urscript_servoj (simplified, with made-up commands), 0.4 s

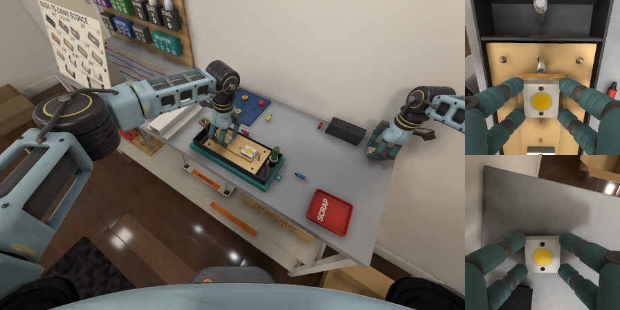R joints 90 59 -115 59 -77 68 19, 519 -502 824, 0 0 -100, -93 37 0, 32, tips 19 -24 131, 19 24 131, -19 24 131, -19 -24 131. L joints 83 9 -95 62 -93 82 19, 547 23 864, -1 0 -100, 82 -57 -1, 33, tips 18 23 131, 19 -26 131, -19 -26 131, -19 24 131. Torso joints 676. Base. Head 0 55. Camera 126 -2 1365, 57 0 -82, 0 -100 0
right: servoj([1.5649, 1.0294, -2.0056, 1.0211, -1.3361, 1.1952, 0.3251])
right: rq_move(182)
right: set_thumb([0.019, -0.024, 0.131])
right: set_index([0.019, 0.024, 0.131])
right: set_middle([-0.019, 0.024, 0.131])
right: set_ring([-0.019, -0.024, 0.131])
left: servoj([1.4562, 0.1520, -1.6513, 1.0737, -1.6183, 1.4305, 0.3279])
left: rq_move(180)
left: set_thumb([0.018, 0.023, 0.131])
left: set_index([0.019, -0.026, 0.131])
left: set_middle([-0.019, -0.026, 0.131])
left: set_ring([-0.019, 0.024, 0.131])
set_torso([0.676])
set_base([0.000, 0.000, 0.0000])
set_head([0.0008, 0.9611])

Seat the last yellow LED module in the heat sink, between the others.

right: servoj([1.7998, 1.0833, -2.0373, 1.2957, -1.3976, 1.3532, 0.5734])
right: rq_move(216)
right: set_thumb([0.019, -0.020, 0.130])
right: set_index([0.019, 0.017, 0.129])
right: set_middle([-0.019, 0.016, 0.129])
right: set_ring([-0.019, -0.017, 0.129])
left: servoj([1.4822, 0.1732, -1.6216, 1.1090, -1.6135, 1.4712, 0.3386])
left: rq_move(126)
left: set_thumb([0.018, 0.036, 0.131])
left: set_index([0.019, -0.037, 0.131])
left: set_middle([-0.019, -0.037, 0.131])
left: set_ring([-0.019, 0.035, 0.131])
set_torso([0.677])
set_base([0.000, 0.000, 0.0001])
